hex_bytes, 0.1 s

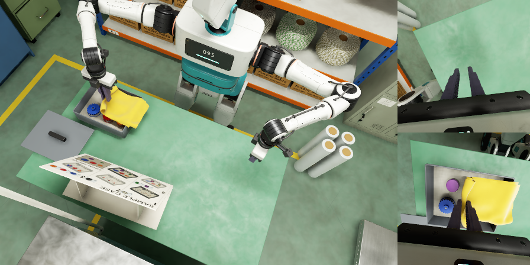R -328 1060 643, -2 100 -5, 92 -1 -38, 12. L 315 1040 376, 0 100 0, -54 0 -84, 24. Base. Camera 1171, 7 91 42, 100 -8 0

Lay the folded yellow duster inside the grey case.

80675B8307FE81B7FEF2D800800800800800800D08800800800
